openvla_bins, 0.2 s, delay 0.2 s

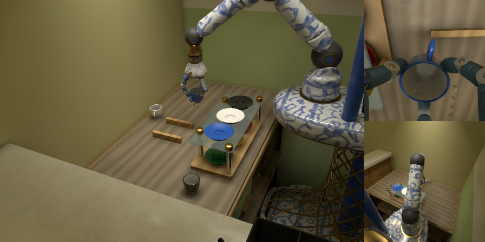R 65 -120 1404, 7 83 55, -52 -44 73, 51, tips 0 -33 146, 29 17 146, -29 17 146. Base. Camera 839, -7 -84 -53

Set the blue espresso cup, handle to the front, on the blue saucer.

135 136 103 124 85 99 64 128 128 128 128 128 128 128 128 128 128 128 128
